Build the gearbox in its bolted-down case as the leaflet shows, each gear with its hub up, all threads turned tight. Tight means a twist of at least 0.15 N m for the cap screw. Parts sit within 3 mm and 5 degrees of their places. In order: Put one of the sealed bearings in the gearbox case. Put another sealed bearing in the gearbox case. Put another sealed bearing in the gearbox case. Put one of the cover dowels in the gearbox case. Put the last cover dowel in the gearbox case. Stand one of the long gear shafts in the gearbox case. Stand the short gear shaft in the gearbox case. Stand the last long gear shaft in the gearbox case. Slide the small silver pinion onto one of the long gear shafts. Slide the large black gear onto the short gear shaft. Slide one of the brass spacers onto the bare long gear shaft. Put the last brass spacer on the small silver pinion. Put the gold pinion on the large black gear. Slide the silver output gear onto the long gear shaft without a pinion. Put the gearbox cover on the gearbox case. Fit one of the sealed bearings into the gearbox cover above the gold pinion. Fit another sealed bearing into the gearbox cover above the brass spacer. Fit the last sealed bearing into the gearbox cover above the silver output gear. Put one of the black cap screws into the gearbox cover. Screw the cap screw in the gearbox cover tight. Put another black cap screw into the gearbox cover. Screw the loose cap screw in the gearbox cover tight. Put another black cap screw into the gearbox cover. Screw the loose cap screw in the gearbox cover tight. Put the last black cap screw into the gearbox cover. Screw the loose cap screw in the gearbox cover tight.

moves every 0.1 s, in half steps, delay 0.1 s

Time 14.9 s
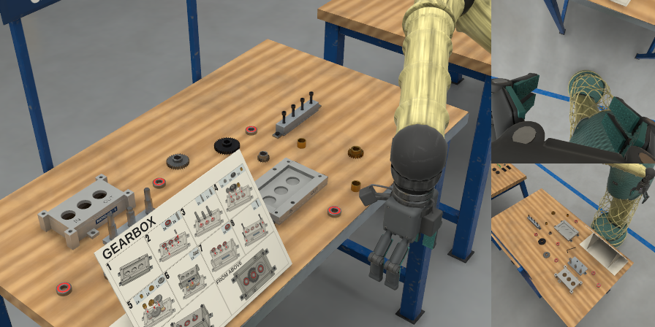C538 R561733478499600500564500577112e596661593

hold
R500496500
R500486500e500486500
R500470500e500470500
R500458498e500458500
R502450498e502454500
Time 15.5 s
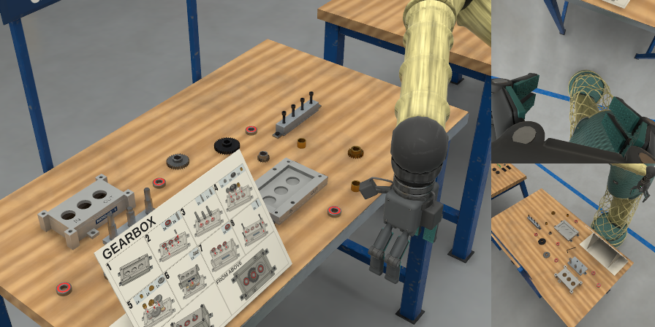C538 R561727478499600500564500577112e596655593

R500450500e502454500
R500452500e502456500
R500460500e500460500
R500462500e500462500
R500462500e500462500
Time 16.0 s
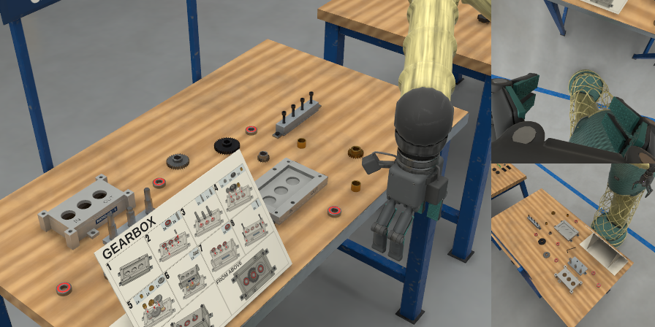C538 R561714478499600500564500577112e596644593

R500462500e500462500
R500464500e498462500
R500462498e498460500
R500458498e500458500
R502462500e500460500
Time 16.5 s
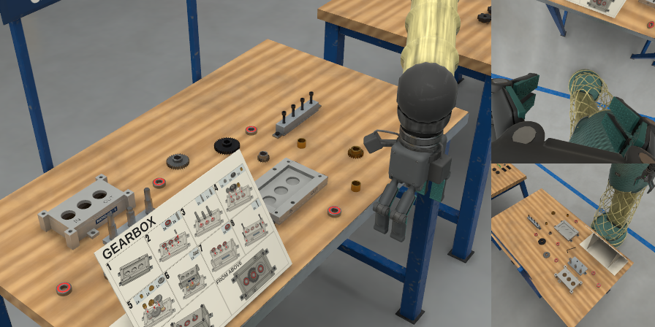C538 R561705478499600500564500577112e596635593

R502472500e498464500
hold
hold
hold
hold
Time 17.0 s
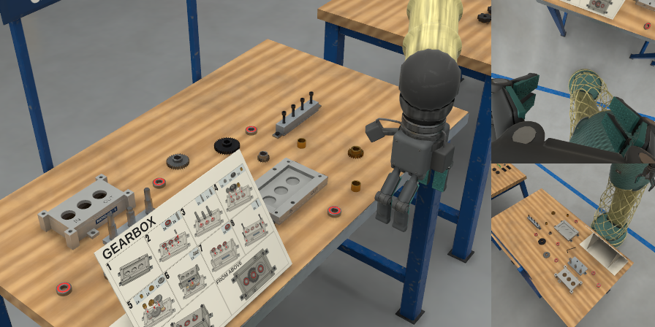C538 R561700478499600500564500577112e596628593

hold
R500498500
B500500505
B500500513
B500500524
B500500534
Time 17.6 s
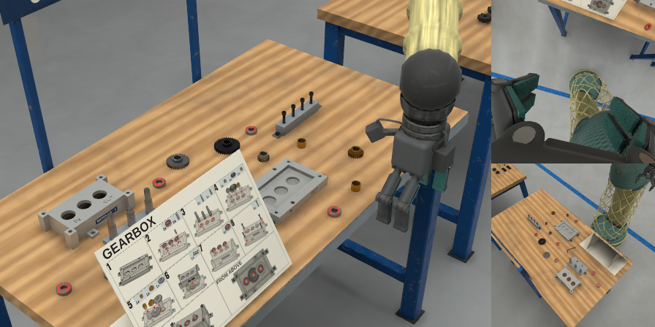C538 R562700476499600500562500578112e592628590

R500500496 B500500544
B500500553
R500500498 B500500560
B500500567
R500500498 B500500572
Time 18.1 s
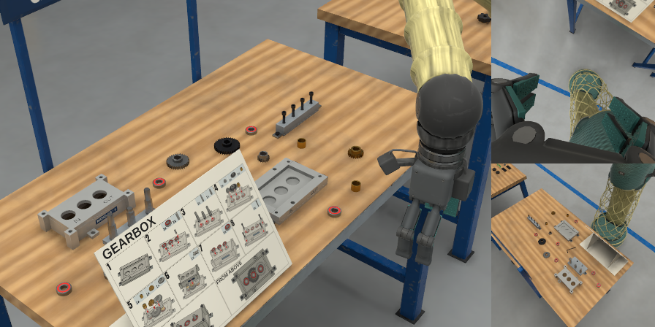C538 R566700455499600500546500589112e572628571

B500500577
B500500579
B500500581
B500500580
B500500579
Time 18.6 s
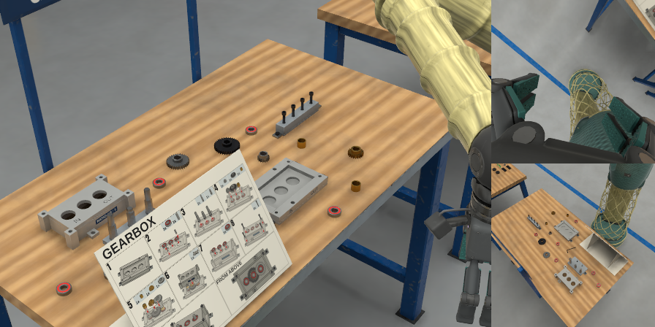C538 R580700425499600500518500598112e552628538

B500500576
B500500572
B500500566
B500500559
B500500551
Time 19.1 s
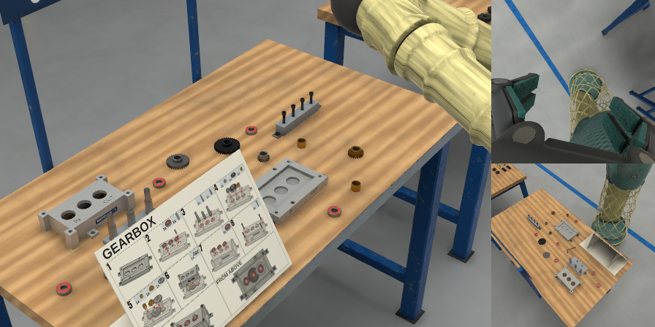C538 R599700402499600500491500600112e543628505

B500500542
B500500533
B500500523
R498498502 B500500512
B502500501
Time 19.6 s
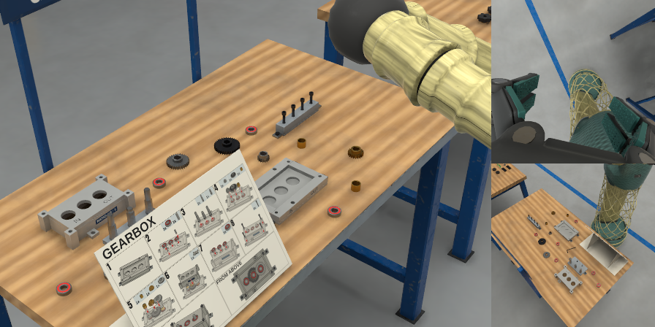C538 R611700394499600500479500598112e541628492

B506500489
B513500477
R496502502 B520499465
B526499455
B532498447
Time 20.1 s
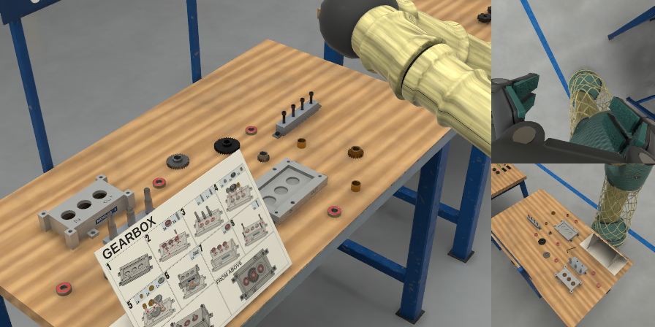C538 R600700397499600500485500599112e537628498

R498498502 B537498438
B541497432
R498500502 B544497426
B546497424
B547497422
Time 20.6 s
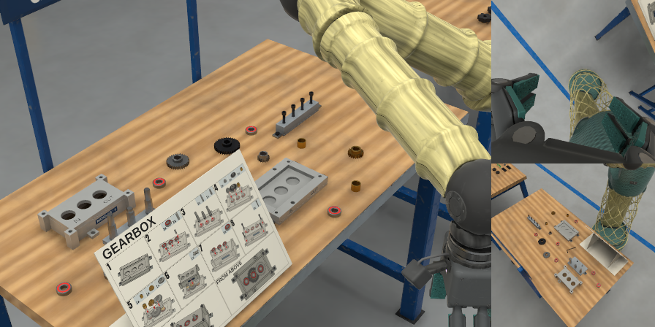C538 R560700415499600500509500600112e523628528

B547497422
B545497425
B542497429
B539497435
B535498444
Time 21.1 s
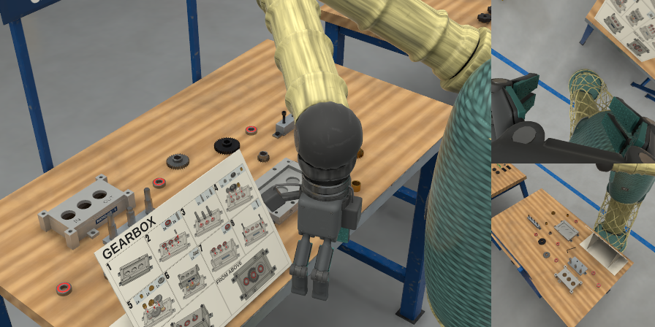C538 R520700448499600500536500593112e517628567

B529498454
B523499462
B516499474
B509499485
R505500494
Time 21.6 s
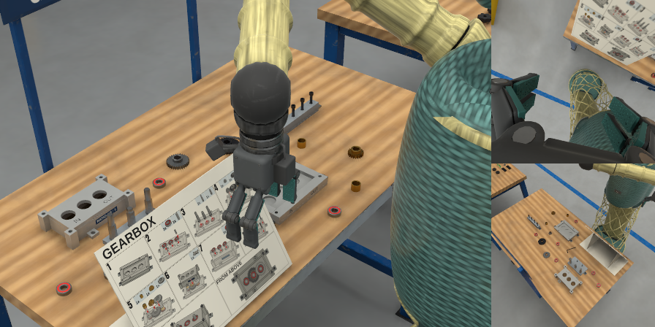C538 R501700471500600500551500586112e518628590

hold
hold
hold
hold
R503484512500502500500 B500500500
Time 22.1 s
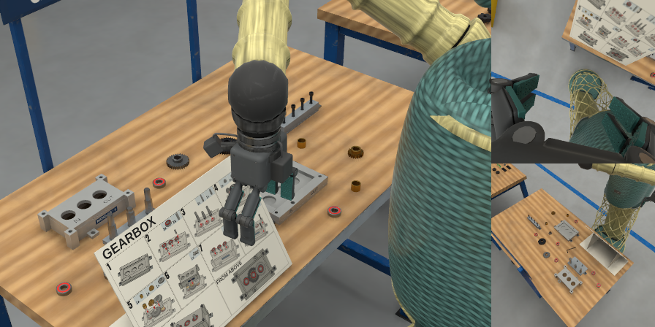C538 R501700472499600500552500585112e518628590

R507474527500506500460
R512498552500516500460
R515530576500524500460
R518548589500530500460
R518554591500532500480
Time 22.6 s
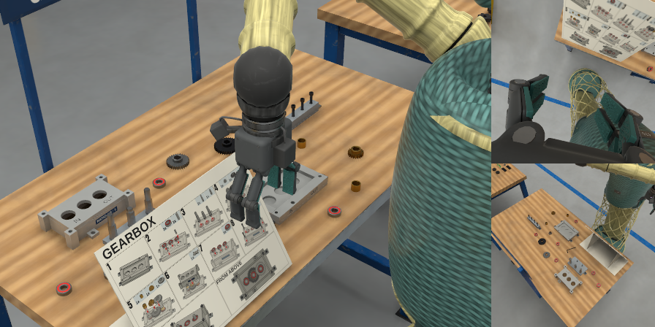C538 R504702485499600500563501578072e525628605

R518554591500532498500
R518552589500532498500
R518554591500532500500
R518554591502530500500
R520554591502530500500
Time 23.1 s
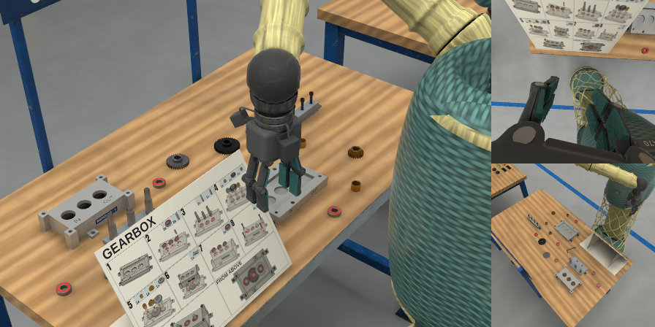C538 R508715507499600500582501558060e534630622

R520554589500532498500
R518554589500532500500
R518552591502532500500
R518552591502532500500
R518552589500532500500
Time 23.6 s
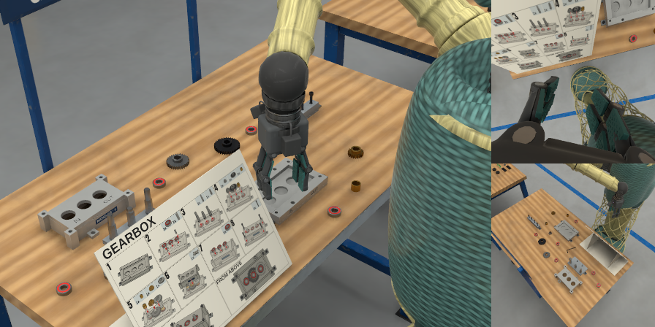C538 R512730532499600500595501531060e548636641

R518554589500532500500
R518554591502532500500e565538562
R518552591502530498500
R518552589502530500500
R518552589502532500500
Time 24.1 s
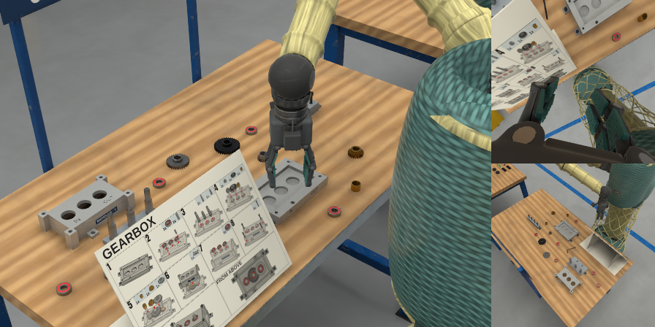C538 R518747560499600500600501499060e570648662

R520554589502532500500
R522554589502532500500e579546547
R526554588502532500500e583550546
R533552584502532500500
R539552581502532500500
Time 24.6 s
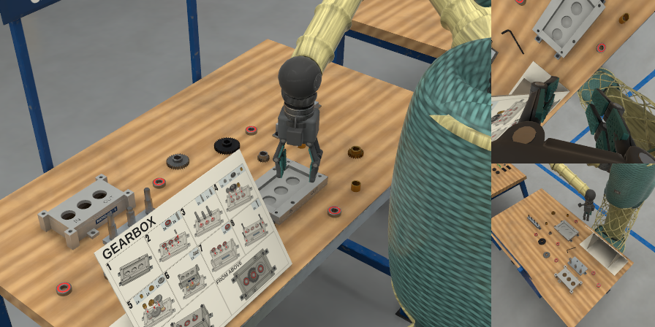C538 R524762584499600500595501469060e593660675

R545552578502532500500
R550550574502530500500e602550526
R551546568500528500500
R550540558500526500500
R539530543502520500500
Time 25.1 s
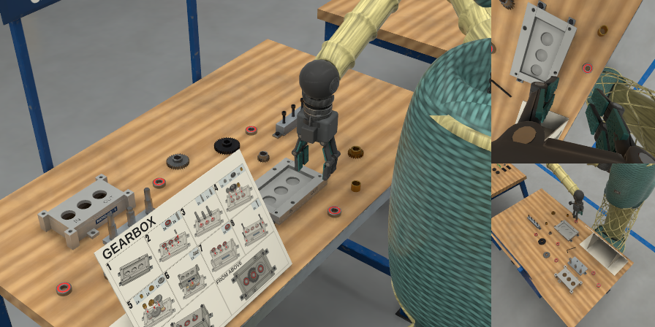C538 R536774603499600500584501445060e615670681

R527520527502514500500
R511510511
R502502502
hold
hold
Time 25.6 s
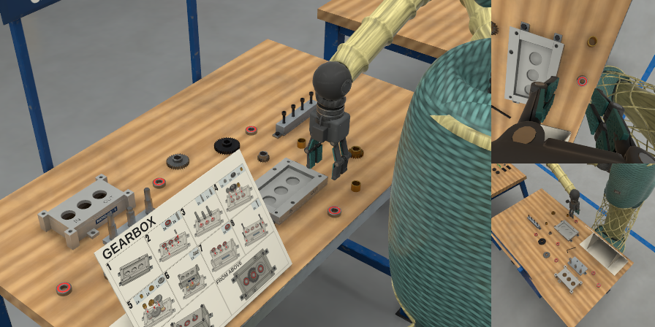C538 R542779610499600500577501436060e627675682

hold
hold
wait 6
R505510494500500500488
R509524491
R513546489
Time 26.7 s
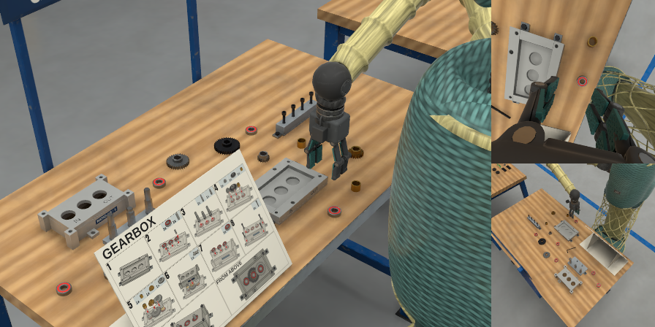C538 R542780609499600500577501437060e627675682

R516564488e477530503
R517570488500500498500e475536505
R516564488e475536503
R511548489
R509532491
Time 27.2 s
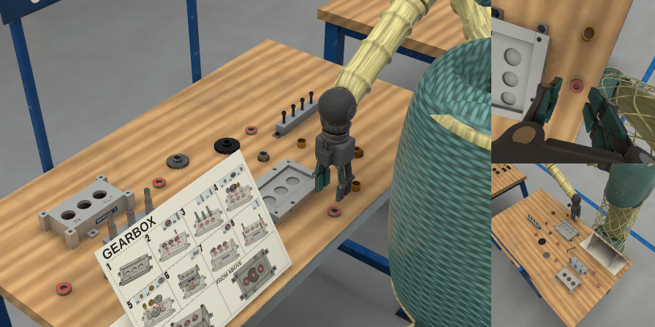C538 R546796606500600500577500437048e621683683

R505516494
hold
hold
hold
hold
R500516498502500500496
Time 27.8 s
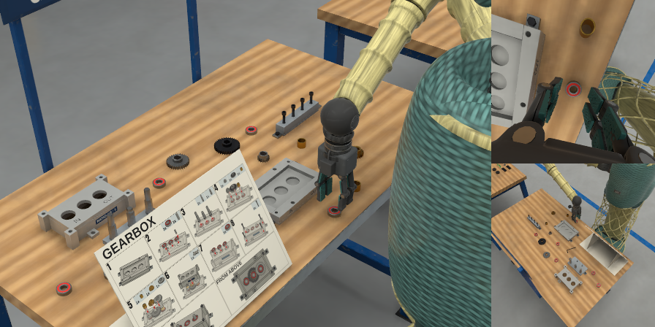C538 R548800605500600500577500437048e619685683

R500530498
R500534500500500500500
R500530500
R500522498
R500512498
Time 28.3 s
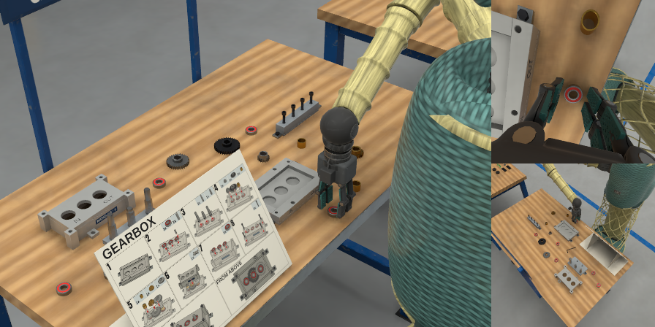C538 R548807605500600501577500437044e615688683

hold
hold
R500500500500500500479
hold
hold
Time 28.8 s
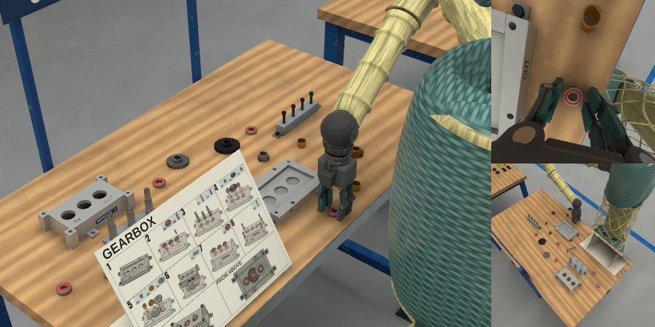C538 R548809605500600501577501436034e615689683

hold
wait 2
R491480507
R482462518
R465456540e522474499
R449458559e518474498
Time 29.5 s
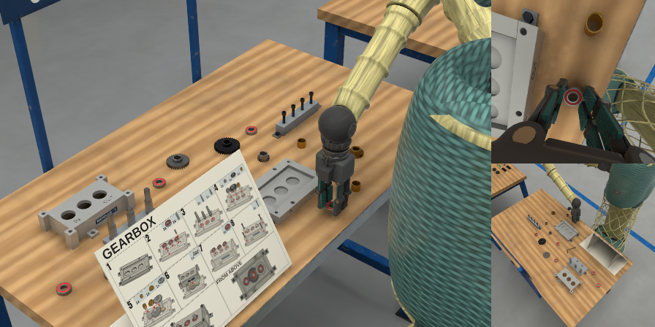C538 R546805607500600501577501436032e617686683

R437462573e510472497
R433468577e502472498
R435482573e488486497
R442498564
R458512550
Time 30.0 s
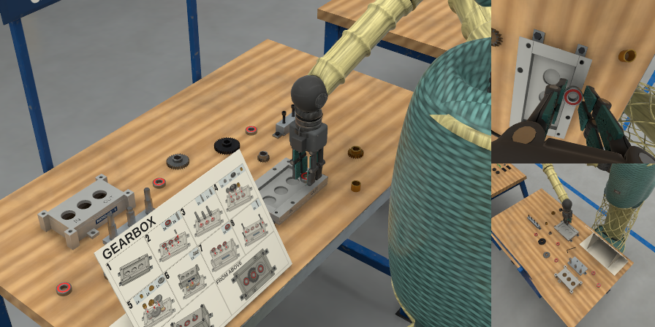C538 R529796628500600500577500436032e617680682

R470512535
R486508517
R496502504
hold
hold
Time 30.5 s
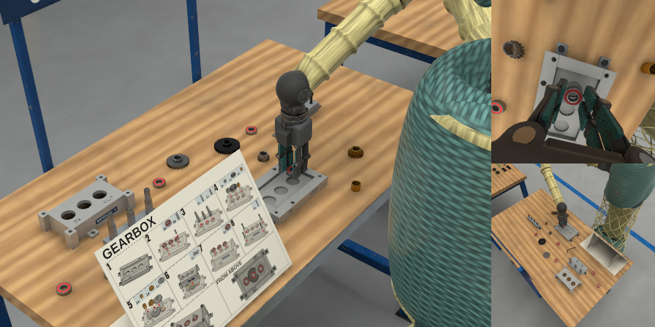C538 R523799634500600501577500436032e615680682

hold
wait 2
R500500498
R500506498
R500510500
R500510500
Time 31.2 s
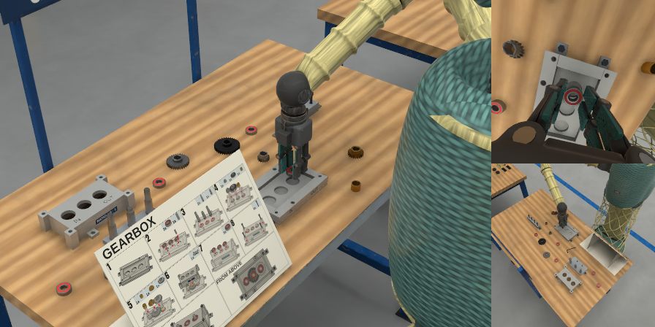C538 R523799634500600501577500436032e614681682

R500510498
R500512498
R500512498
R500510498
R500510498
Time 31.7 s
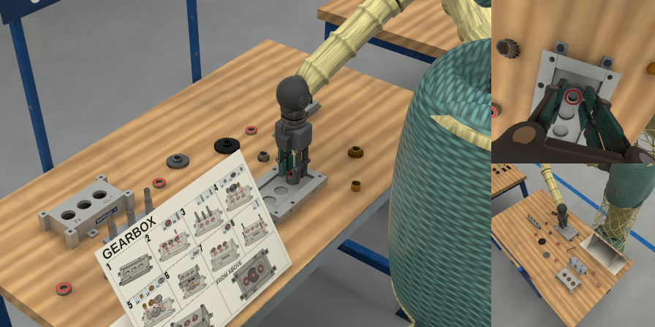C538 R523802634500600501577500436032e613682682

R500510500
R500510500
R500510500
R500508498
hold
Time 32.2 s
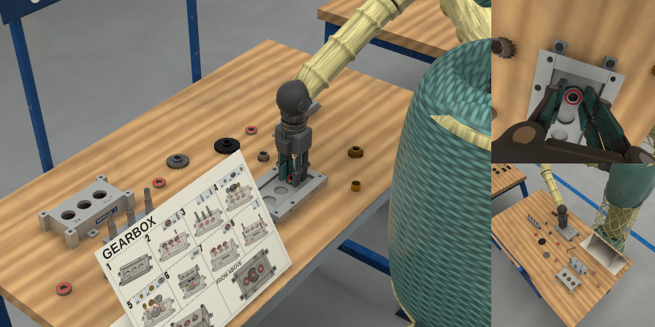C538 R523805634500600501577500437032e612683682

hold
hold
R500500500500500500510
R500500500500500500508
hold
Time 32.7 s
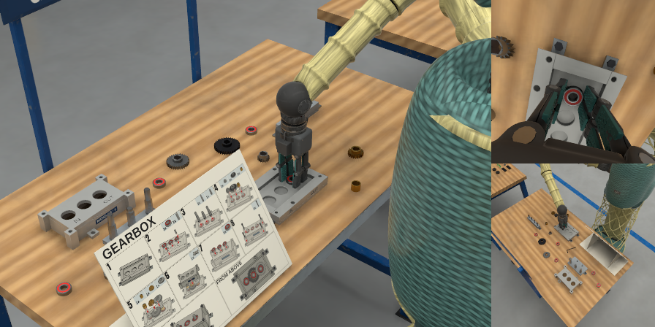C538 R523806634500600501577500436035e612683682

hold
hold
hold
R494478499
R484460500500500500508
R453462505
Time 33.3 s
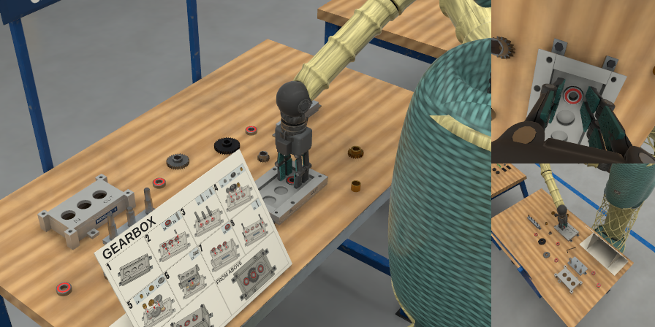C538 R523804634500600501577500436040e612682682

R422476509e442490493
R402484511
R398486512
R398488514
R400496513
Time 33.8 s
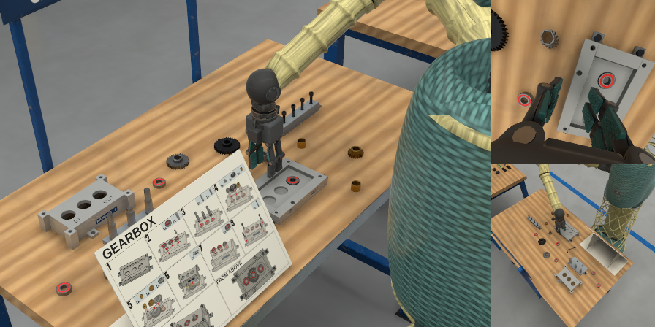C538 R500797637501600500577500436048e592678678

R406506511502500502500
R416514511
R439514509e453518487
R459512505e473520493
R482506502e486510496
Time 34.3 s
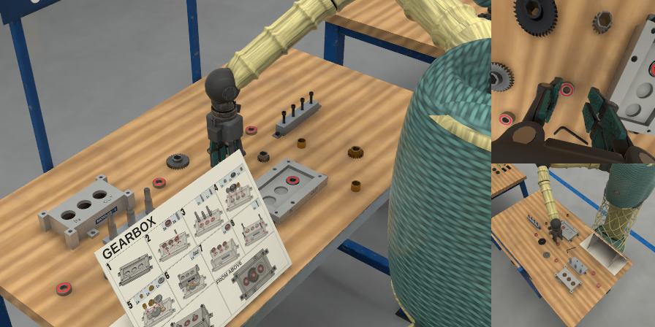C538 R479800640500600501577500436048e576682674

R494500499
hold
hold
hold
hold
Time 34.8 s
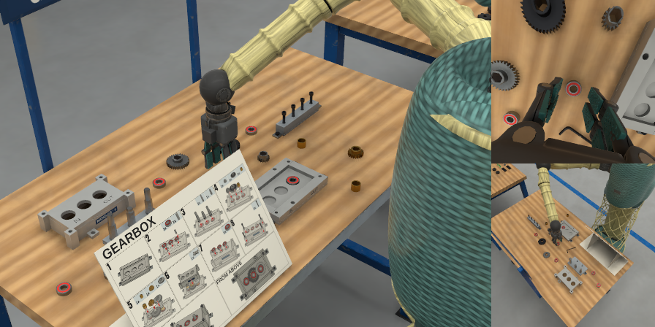C538 R477800640500600501577501436048e575682674

R500516500500500500496
R502532500
R502536498
R500530498
R500522498
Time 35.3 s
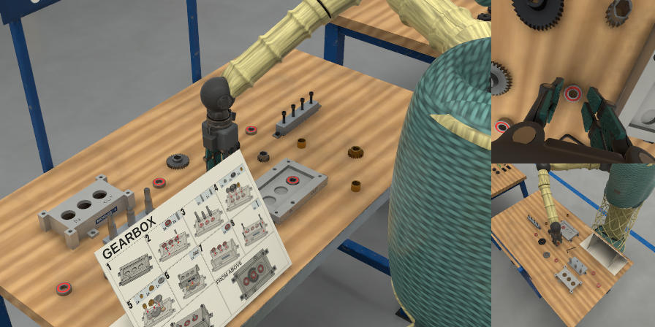C538 R477807640500600501577501436044e574686673

R500512500
R500504500
hold
R500500498500502500479
hold
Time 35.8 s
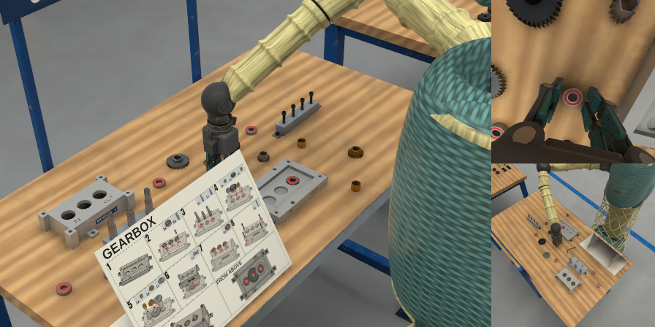C538 R477809640500600501577501436043e573686673

R500498500500500500500
R500498500
hold
hold
R502480496
R509460493
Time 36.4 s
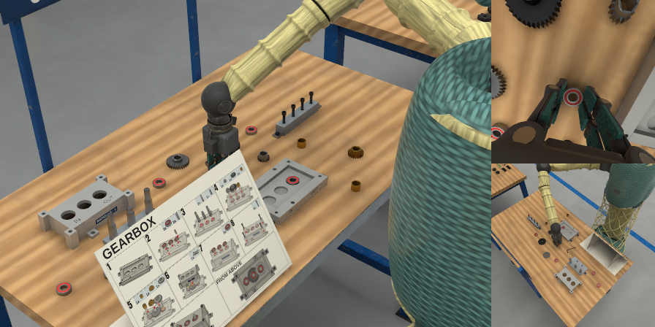C538 R477808640500600501577501436032e574686673

R532454486
R559464475
R578472467
R587482464
R589492462e564498517
